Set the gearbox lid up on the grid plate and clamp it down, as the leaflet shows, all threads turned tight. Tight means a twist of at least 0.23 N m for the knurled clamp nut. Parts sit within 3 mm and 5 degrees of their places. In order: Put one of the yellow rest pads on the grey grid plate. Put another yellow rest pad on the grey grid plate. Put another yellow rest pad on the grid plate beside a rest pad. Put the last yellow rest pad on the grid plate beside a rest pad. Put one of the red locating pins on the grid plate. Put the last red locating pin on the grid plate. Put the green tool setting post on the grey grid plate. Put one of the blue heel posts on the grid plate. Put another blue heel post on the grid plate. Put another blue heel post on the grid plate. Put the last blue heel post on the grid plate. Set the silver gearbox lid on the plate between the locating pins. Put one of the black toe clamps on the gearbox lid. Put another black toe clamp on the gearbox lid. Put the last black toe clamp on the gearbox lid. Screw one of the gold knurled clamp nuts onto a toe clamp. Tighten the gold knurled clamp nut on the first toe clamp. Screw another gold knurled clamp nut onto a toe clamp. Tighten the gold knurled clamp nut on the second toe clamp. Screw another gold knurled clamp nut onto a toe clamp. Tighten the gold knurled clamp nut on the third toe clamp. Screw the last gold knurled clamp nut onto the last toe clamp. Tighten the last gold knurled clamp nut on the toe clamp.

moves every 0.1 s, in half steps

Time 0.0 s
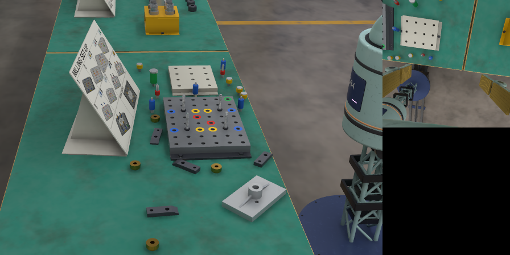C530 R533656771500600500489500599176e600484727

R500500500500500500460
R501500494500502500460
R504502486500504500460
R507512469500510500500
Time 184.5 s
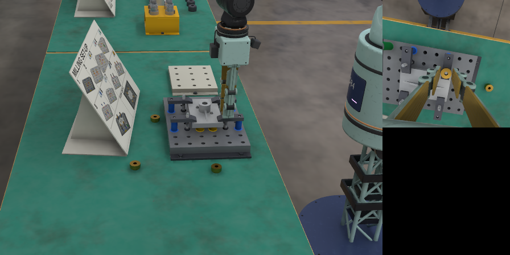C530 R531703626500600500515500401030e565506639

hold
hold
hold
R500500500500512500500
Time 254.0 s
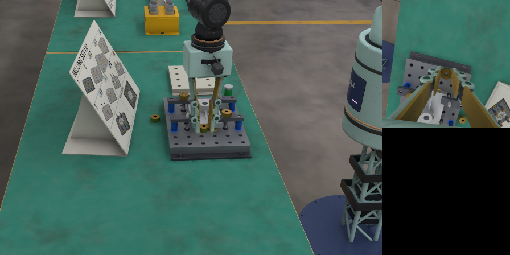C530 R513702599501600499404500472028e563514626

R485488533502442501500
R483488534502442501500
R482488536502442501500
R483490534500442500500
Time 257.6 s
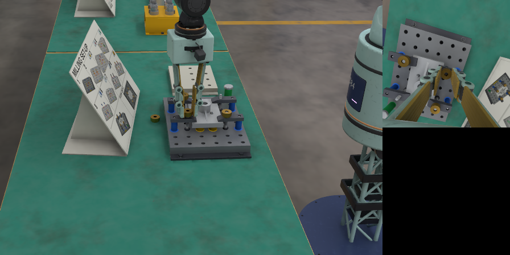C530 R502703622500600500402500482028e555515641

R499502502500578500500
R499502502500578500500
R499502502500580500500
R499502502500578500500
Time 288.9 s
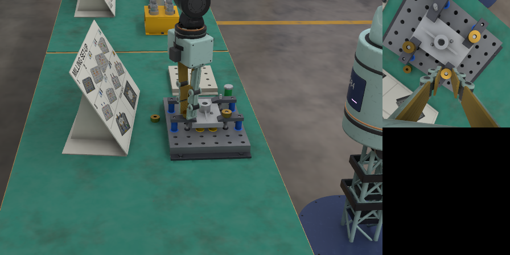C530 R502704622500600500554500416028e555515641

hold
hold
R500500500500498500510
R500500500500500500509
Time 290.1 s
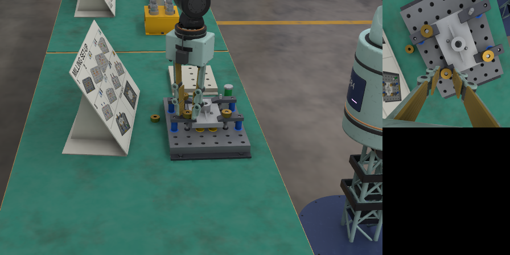C530 R502704622500600500594500465038e555515641

R500500500500420500500
R500500500500422500500
R500500500500422500500
R500498500500422500500
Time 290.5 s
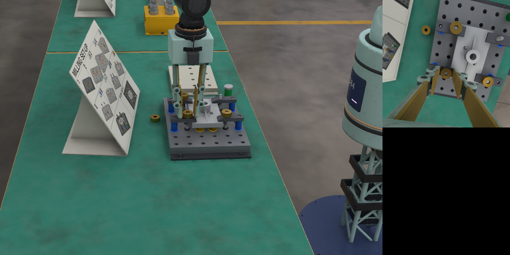C530 R502704622500600500597500525038e555515641

R500498500500420500500
R500500500500420500500
R499502502500420500500
R499500502500422500500
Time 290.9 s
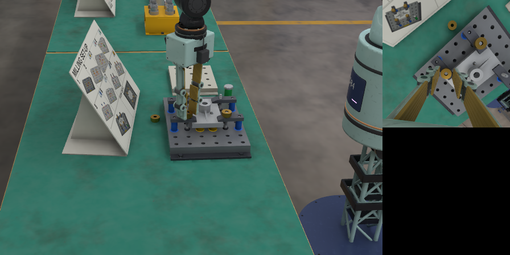C530 R502704623500600500564500577038e555515641

R500498500500422500500
R501500498500422500500
R500500500500422500500
R500500500500420500500
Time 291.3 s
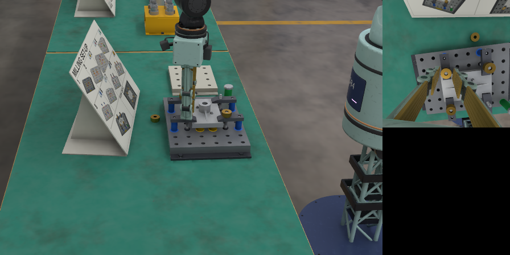C530 R502704622500600500508500600038e555515641

R500500500500420500500
R500500500500422500500
R500500500500422500500
R500498500500420500500
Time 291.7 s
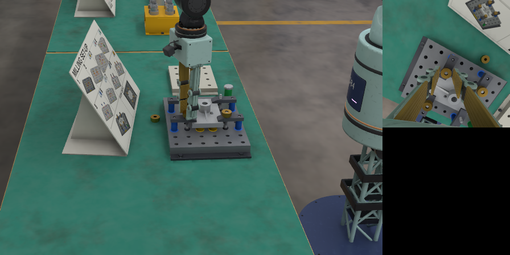C530 R502704622500600500448500586038e555515641

R498500499500420500500
R500500500500422500500
R500500500500422500500
R500500500500420500500
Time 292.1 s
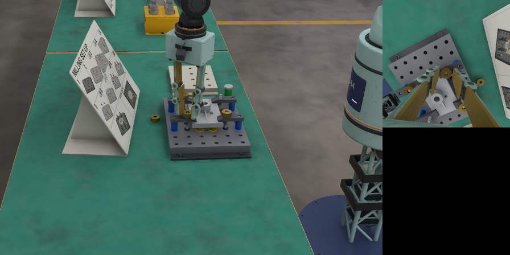C530 R502704622500600500412500547038e555515641

R500500500500420500500
R500500500500422500500
R500500500500438500500
R500500500500468500500
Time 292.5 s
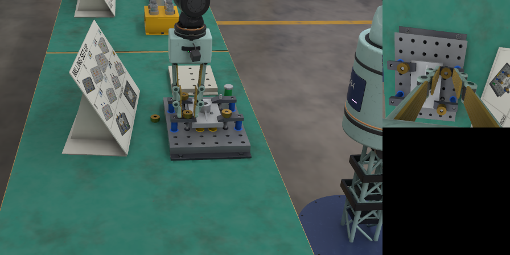C530 R502704622500600500401500489038e555515641

hold
hold
R500500500500502500462
hold
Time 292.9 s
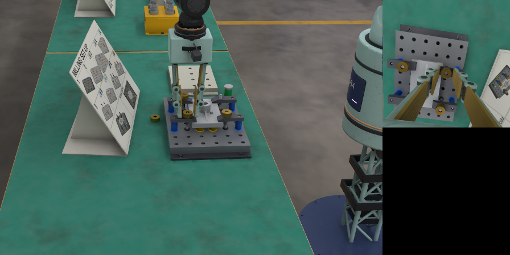C530 R502703622500600500401500488038e555515641

hold
hold
hold
hold
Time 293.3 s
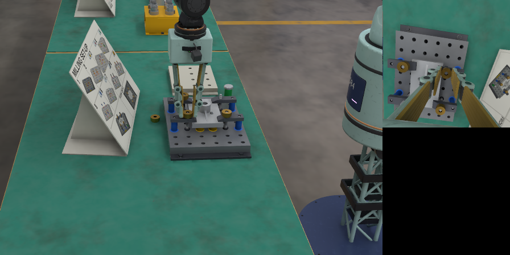C530 R502704622500600500401500488029e555515641

R500500500500516500500
R500502500500548500500
R500502500500572500500
R500504500500578500500
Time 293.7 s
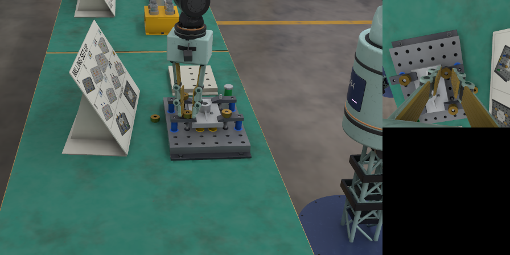C530 R502704622500600500404500528029e555515641

R500506500500580500500
R500506500500580500500
R500506500500580500500
R500506500500580500500
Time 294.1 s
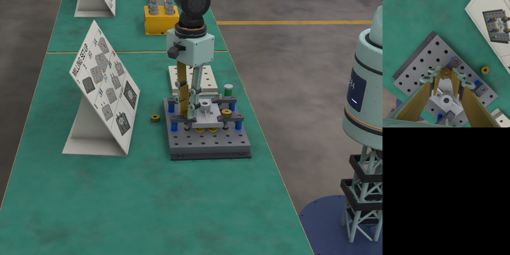C530 R502704622500600500438500579029e555515641

R500506500500578500500
R500506500500580500500
R500506500500580500500
R500506500501580498500
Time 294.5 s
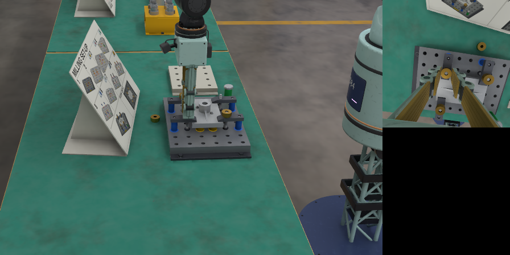C530 R502704622500600500488500599029e555515641

R500506500501578498500
R500506500500580500500
R500506500502580501500
R500506500500580500500
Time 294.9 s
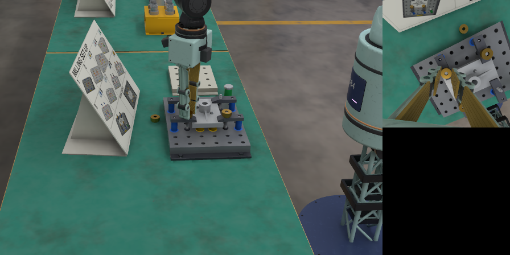C530 R502704622500600500554500584029e555515641

R500506500498580499500
R499506502498580499500
R500506500502582501500
R500506500502582501500
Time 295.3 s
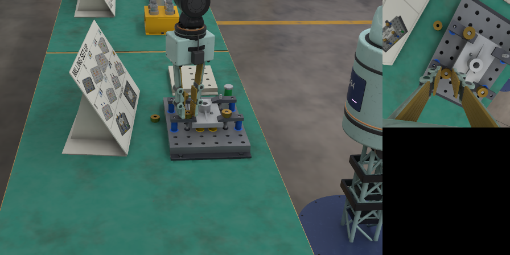C530 R502704622500600500592501538029e555515641

R500504500500582500500
R498504499502582497500
R500502500502582497500
R500502500499582502500
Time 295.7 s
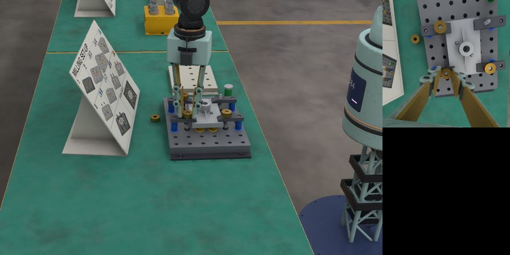C530 R502704622500600500597500478030e554516641

R500502500499582502500
R498502499500582500500
R498500499499580497500
R500500500500578500500
